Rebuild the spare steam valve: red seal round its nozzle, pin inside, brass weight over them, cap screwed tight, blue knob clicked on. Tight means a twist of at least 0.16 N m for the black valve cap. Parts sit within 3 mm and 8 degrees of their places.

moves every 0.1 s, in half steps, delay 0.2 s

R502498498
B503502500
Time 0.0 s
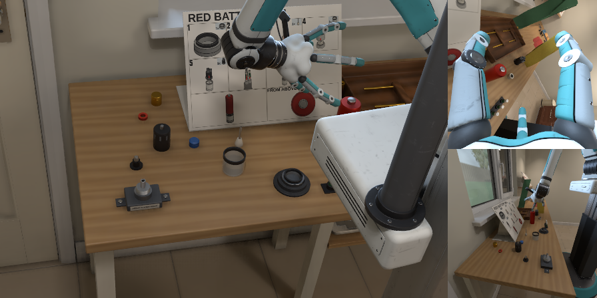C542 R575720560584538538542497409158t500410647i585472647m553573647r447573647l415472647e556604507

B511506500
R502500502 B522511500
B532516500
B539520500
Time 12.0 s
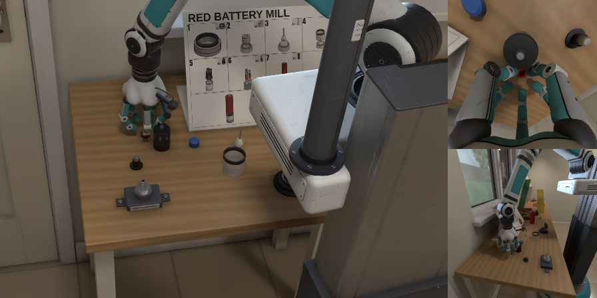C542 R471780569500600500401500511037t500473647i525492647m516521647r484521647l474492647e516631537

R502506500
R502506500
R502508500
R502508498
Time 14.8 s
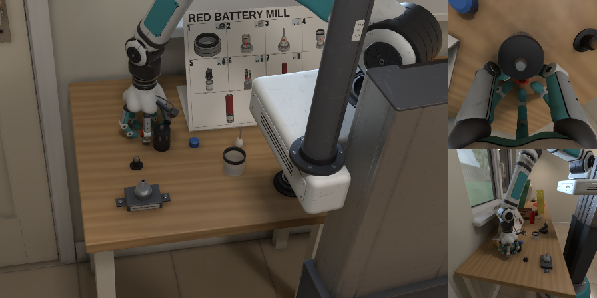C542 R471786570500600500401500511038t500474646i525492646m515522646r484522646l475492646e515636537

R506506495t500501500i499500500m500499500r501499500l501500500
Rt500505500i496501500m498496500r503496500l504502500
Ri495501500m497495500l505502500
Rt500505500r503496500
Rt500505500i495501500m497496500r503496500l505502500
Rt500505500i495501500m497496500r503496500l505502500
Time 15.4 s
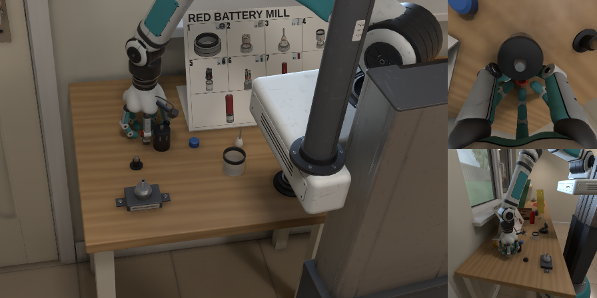C542 R471786569500600500401500511030t500478647i522493647m514519647r486519647l478493647e515636537

Rt500505500i495502500m497496500r503496500l505502500
R506506497t500505500i495502500m497496500r503496500l505502500
Rt500501500i499500500m499499500r501499500l501500500
Rt500504498i495502497m497495497r504495497l505501497
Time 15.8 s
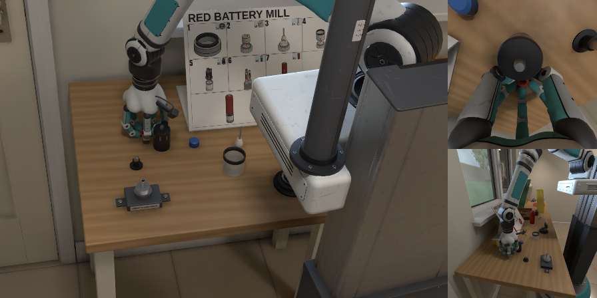C542 R471785569500600500401500511022t500482647i518494647m511516647r488516647l482494647e515636537

Rt500505496i493502495m495493495r505493495l507502495
Rt500505497r505494496l507502496
R506504497
R506498497i494502497m496494497r504495497
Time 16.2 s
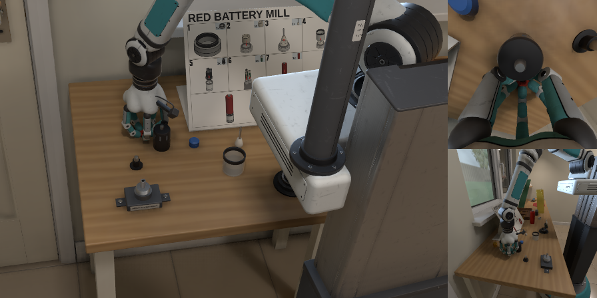C542 R471786569500600500401500511020t500483646i517495646m511515646r489515646l483494646e515636537

R504490498
R500486500504500504500
R492484503509496509500
R477474510511494515500
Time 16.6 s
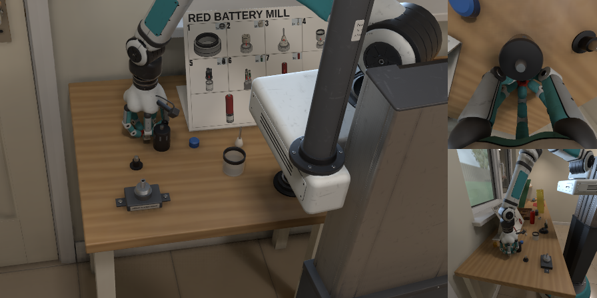C542 R471785569500600500401500511020t500483646i517495646m511515646r489515646l483494646e515636537

R461460512514494519500
R453440496514494521500
R459430474514492521500
R486438441510492517500
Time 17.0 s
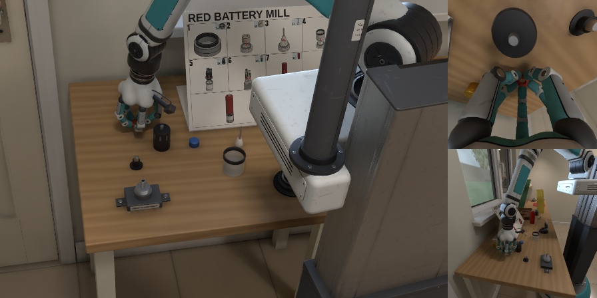C542 R464778571488599509401487507020t500483646i517495646m511515646r489515646l483494646e516630535

R514454412505492512500
R531468403501492506500
R535476400498492500500
R535480400496492496500
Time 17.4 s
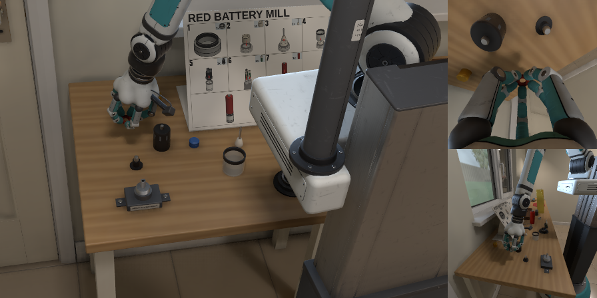C542 R462766557476596514403476499020t500483646i517495646m511515646r489515646l483494646e517616527

R532482398495490494500
R532486396493490491500
R528488397492490485500
R523498401490490479500
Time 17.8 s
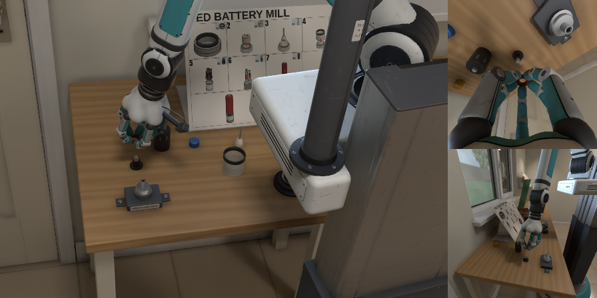C542 R469762535478597510403478493020t500483646i517495646m511515646r489515646l483494646e517607516

R517508410490490475500i494501498m497493497l505503498
R510518439492492477500
R505522469494496480500
R503516490
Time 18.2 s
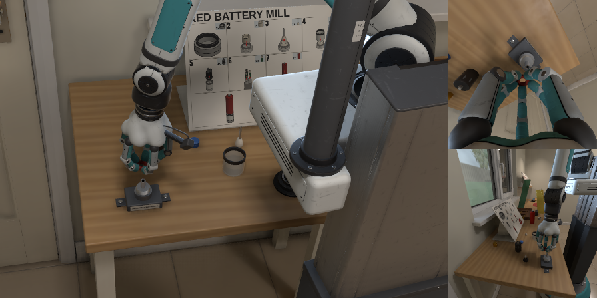C542 R474763514495600502401495487020t500483646i517494647m511515647r489515646l483495646e514606504

R502504498498498496500
hold
hold
hold
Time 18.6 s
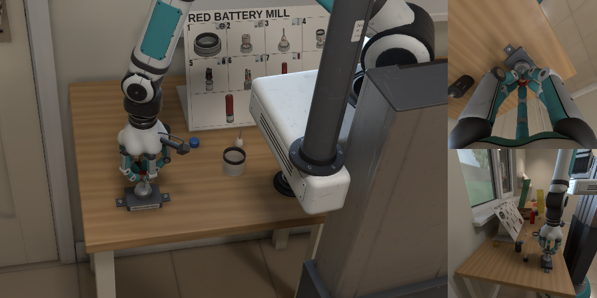C542 R475766512500600500401500485020t500483646i517494647m511514647r489515646l483495647e512608503

Ri493502496m495494496l506502497
R502500502
R500500502
hold
hold
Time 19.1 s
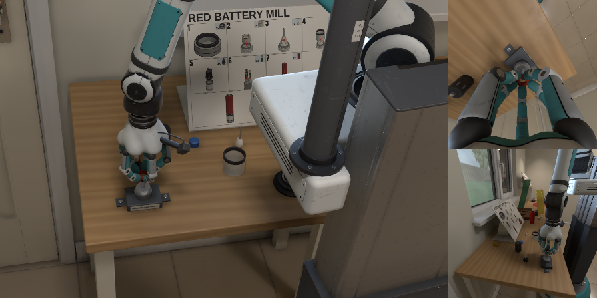C542 R475766513500600500401500485020t500483646i516494646m511515646r489515646l483495647e512608504

hold
R504500500
R504504500
R504508500
R502508500
R502506500
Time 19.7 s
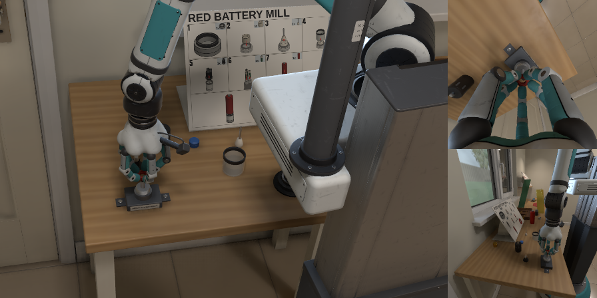C542 R475766513500600500401500485020t500483646i516494646m511515646r489515646l483494647e512609504

R504506500i494502497r503495497l506501496
R504508500
R502510500
R502510498
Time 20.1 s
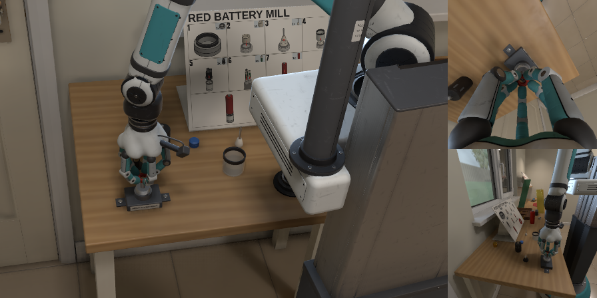C542 R475768513500600500401500485020t500483646i516494646m510515646r489515646l483494646e511610504

R502510498m497495497l506503497
R502510500
R502508500
R502508500
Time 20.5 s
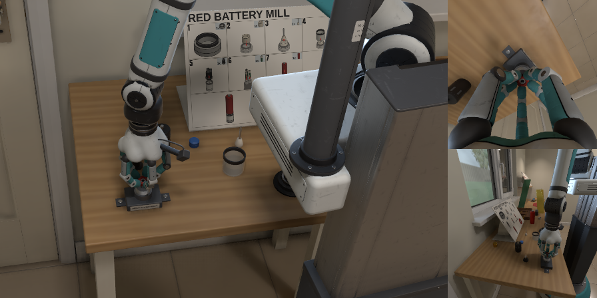C542 R475771513500600500401500485020t500483646i516494646m510515646r488514646l483494646e509613505

R502508500
R502508500
R502510500
R502510500
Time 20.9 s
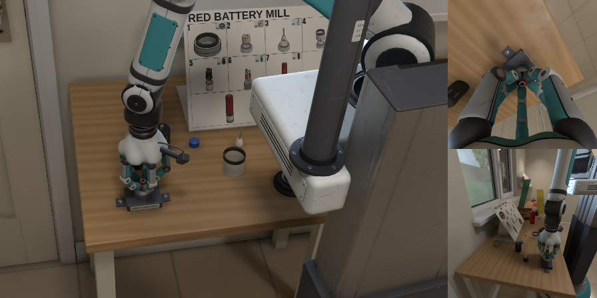C542 R475773513500600500401500485020t500483646i516494646m510515646r488514646l483494646e508615505

R502498500
Rm497494497r505496498l506502498
hold
hold
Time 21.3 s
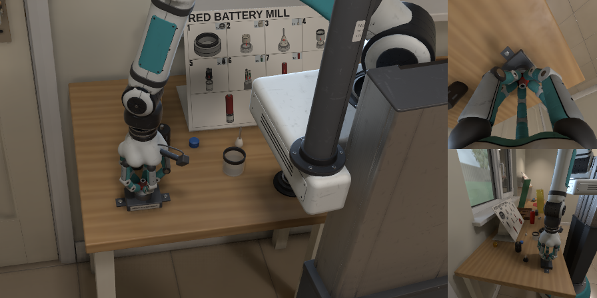C542 R475774513500600500401500485020t500483646i516494646m510515646r488514646l483494646e508615505

hold
hold
R502500500500502502500r504496497l505502497
Rt500502499i497500499m499498499r502498499l502501499
R502498500500500500500t500499500i501500500m500501500r499500500l499500500
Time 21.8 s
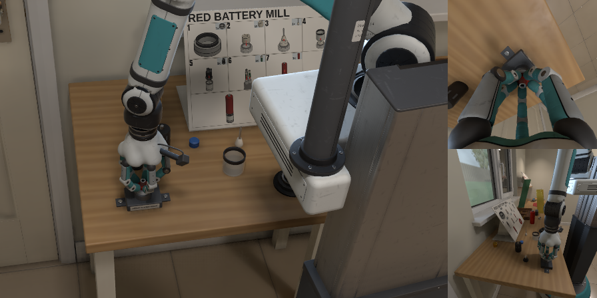C542 R475774513500600500401500486020t500483646i517494646m511515646r489515647l483494646e508615505

Rr500501500
Rt500499500m500501500r499501500
Rt500499500i501500500m501501500l499500500
R502492500t500498500i502499500m501502500r499502500l498499500
R502484500t500497500i504499500m502503500r498503500l496499500
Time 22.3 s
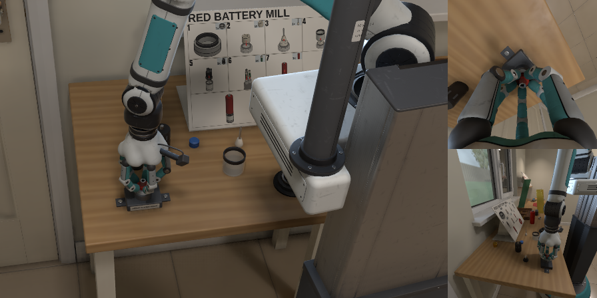C542 R475774513500600500401500486023t500481647i518494647m511516647r488516647l482494647e508615505

R502474500t500497500i503499500m501502500l497499500
R502466502500498502500m501501500
R498458520500494502500r500501500
R492458545502490504500t500499500
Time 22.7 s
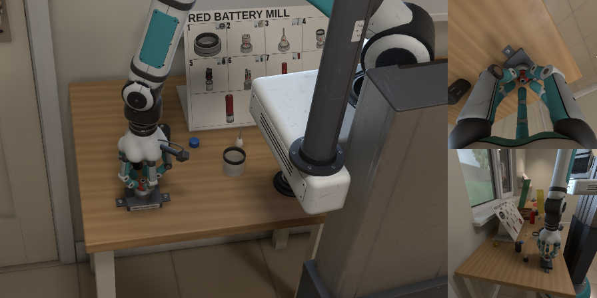C542 R475770513500600500401500486029t500478647i521493646m513519646r486518647l479493646e509613505

R487482570502484504500
R484512584502482502500
R482532586500484500500
R481538578500486498500
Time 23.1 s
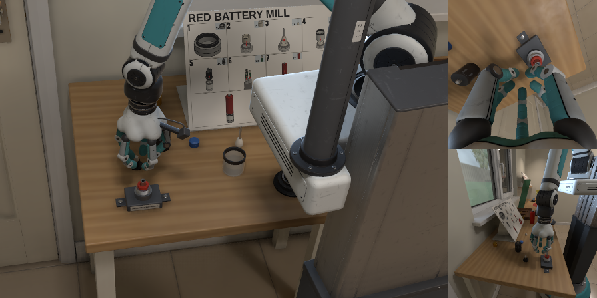C542 R472765525497600501403498476030t500477647i522493647m513518646r486519647l479493647e514608509

R487538557500490496500
R495534535500494496500
R499520514
hold
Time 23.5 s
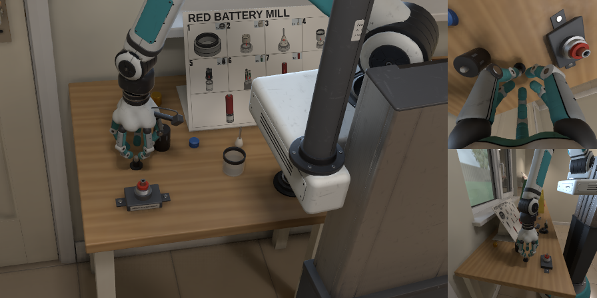C542 R468773540500600500405500468030t500477647i522493647m513518646r486519647l479493647e511619520

hold
hold
hold
hold
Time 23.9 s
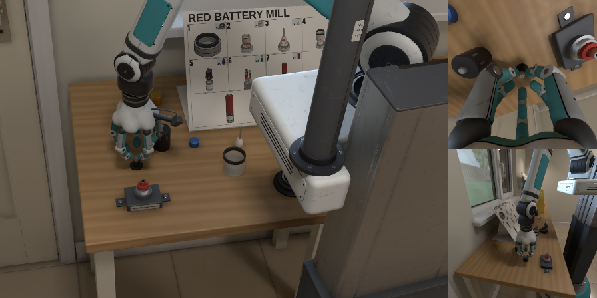C542 R468775541500600500406500467030t500477647i522493647m513518646r486519647l479493647e511622521

R502510500
R504522500
R504526498
R502522498
R502512498
hold
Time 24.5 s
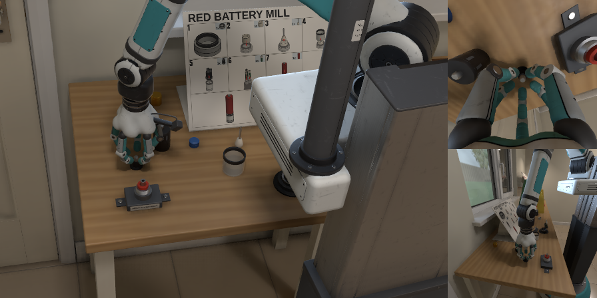C542 R468779541500600500406500467030t500477647i522493647m513518646r486519647l479493647e509625522

R502498500
hold
Rt500502500i498501500m499499500r501498500l501501500
Rt500505500i495502500m497496500r503496500l504502500
Rt500505500r503496500
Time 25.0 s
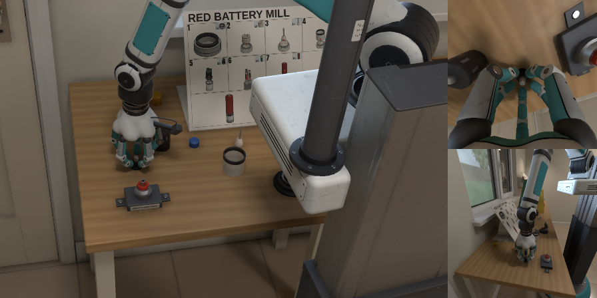C542 R468781541500600500406500467030t500477647i522493647m513518646r486519647l479493647e509627522

Rt500505500i495502500m497496500r503495500l505502500
Rt500505500i495502500m497496500r503495500l505501500
Rt500505500i495502500m497496500r503495500l505501500
Rt500505500i495502500m497496500r504495500l505502500
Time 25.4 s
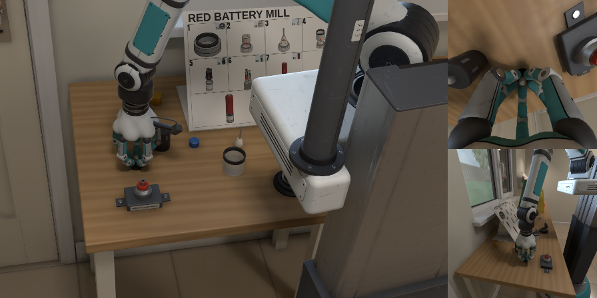C542 R468781541500600500406500467019t500483647i517495647m510515647r489514647l483495647e509627522

Rt500505500i494502500m497495500r504495500l505502500
Ri494502500m497495500r504495500l505502500
Rt500500499i499500499m499499499r501499499l506502499
Rt500504497i494502496m497496497r504495496l505502497
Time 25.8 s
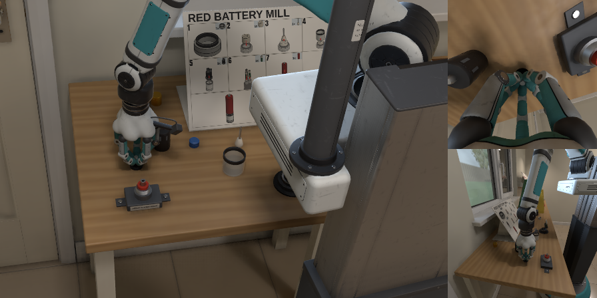C542 R468781541500600500406500467010t500487648i512496648m508511648r492510648l487496647e509627522

Rt500508496i489503493m494492494r507491493l509503494
Rt500509496i488504493m494491494r507490493l510503493
hold
Rt500507496
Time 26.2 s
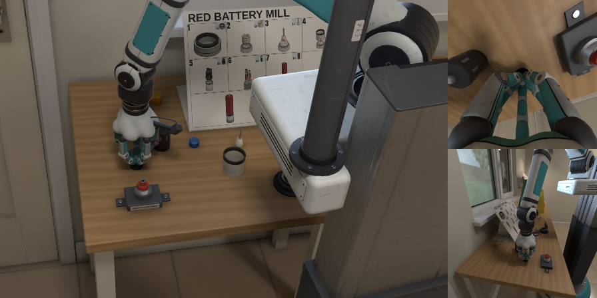C542 R468781541500600500406500467008t500488647i511496647m507510647r493510647l489497647e509627522

R502492498
R502482498
R502468498500500502500
R504454496
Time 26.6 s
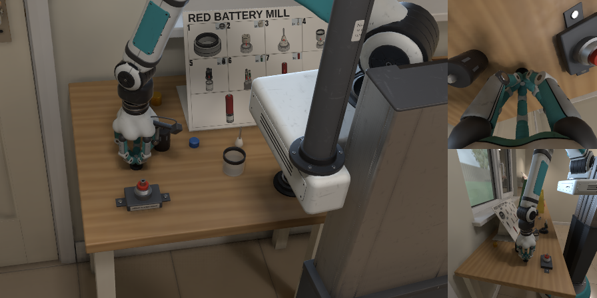C542 R468780541500600500406500467007t500489647i511497647m507510647r493509647l489497647e509626522

R506438481503498506500
R512426459505496508500
R518430434503494506500
R520442418500494504500
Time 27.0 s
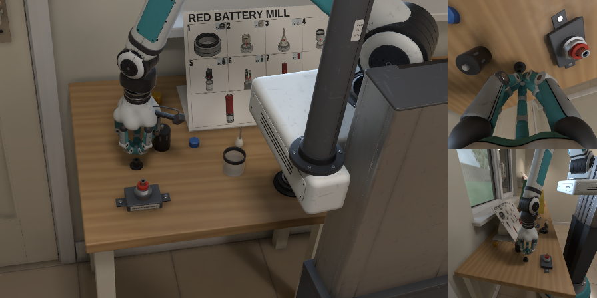C542 R469769538497600501406497466007t500489647i511497647m507510647r493509647l489497647e512617519

R521460410498494500500
R520480412497494494500
R516508436497496492500
R509528465497498492500
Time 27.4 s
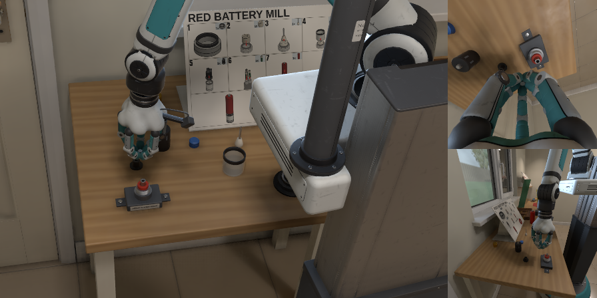C542 R473758520495600502408496462007t500489647i511497647m507510647r493509647l489497647e517603508

R505522485
hold
hold
hold
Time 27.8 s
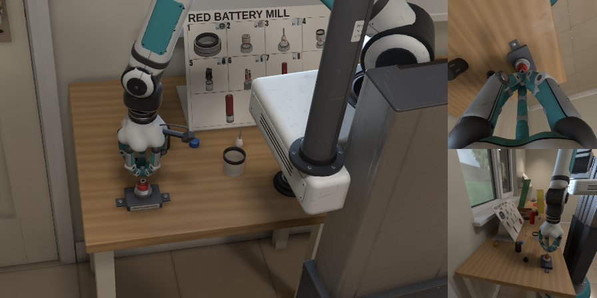C542 R474762513500600500408500460007t500489647i511497647m507510647r493509647l489497647e514606503

R502500500
R502502500
R502504500
R502506500
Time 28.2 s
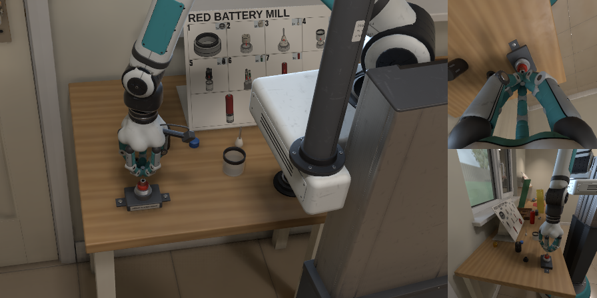C542 R474763513500600500408500460007t500489647i511497647m507510647r493509647l489497647e514606503

R502508500
R502508500
R502508500r507491494l510501495
R502508500
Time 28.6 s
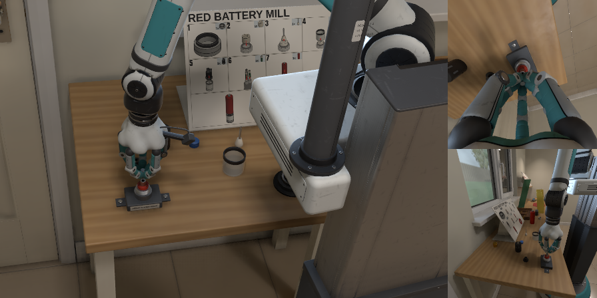C542 R474765513500600500408500460007t500489647i511497647m507510647r493509647l489497647e513607504

R502508500
R502508500
R504510500
R502510500
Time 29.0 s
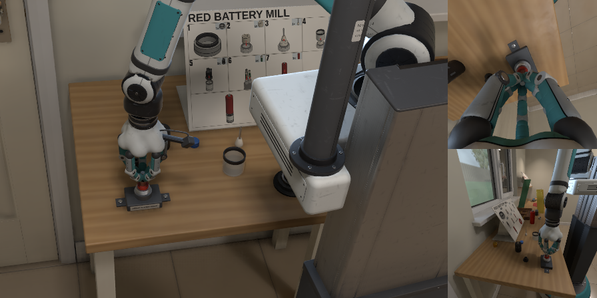C542 R474767513500600500408500460007t500489647i511497647m507510647r493509647l489496647e512609504

R502508500500500500500
R502508500
R502510500
R502510500
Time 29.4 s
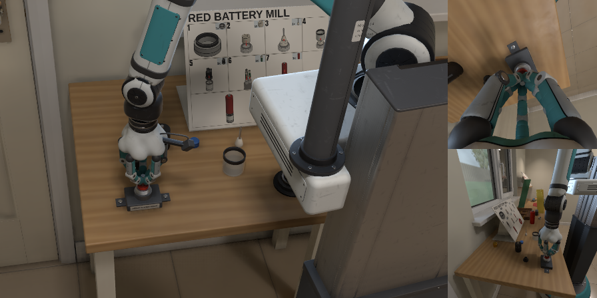C542 R474769513500600500408500460007t500489647i511497647m507510647r493509647l489496647e511611504

R502498500
hold
hold
hold
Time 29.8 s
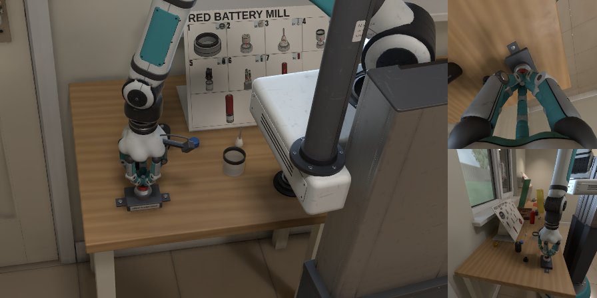C542 R475770513500600500408500460007t500489647i511497647m507510647r493509647l489496647e510612504

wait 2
Rt500506497i491503495m495493496r506492495l508502495
Rt500502499i496501498m498497498r503497498l504501498
Rt500499500i501500500m500501500r500501500l499500500
hold
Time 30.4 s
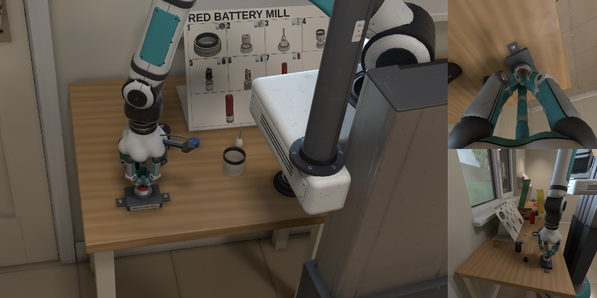C542 R475770513500600500408500460007t500489647i511497647m507510647r493509647l489496647e510612504

R502498500t500499500m500501500r499501500
Ri501500500m500501500l499500500
Rt500498500i502499500m501502500r498502500l498499500
Rt500494499i506498499m504505499r496505499l494498499
R502492500t500491499i508497499m505507499r495507499l492497499
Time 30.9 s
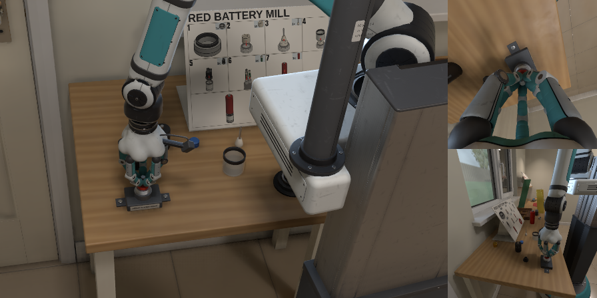C542 R474770513500600500408500460011t500487647i513496648m508511647r492511648l488496647e510612504

R502482500t500489500i510496500m507509500r494509500l490497500
R500472500500498502500t500489500i511496500m507509500r493509500l489496500
R500462504501496506500t500492500r495508500l491497500
R502446520505494514500m503504500l494498500
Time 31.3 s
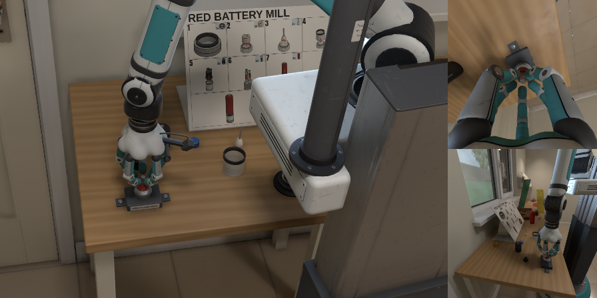C542 R474768513500600500408500460026t500478646i520494646m512517646r488517647l481494646e511610504

R504438538508492523500i503499500
R510444559511494529500r499501500
R511456577515498531500
R498458581515500527500
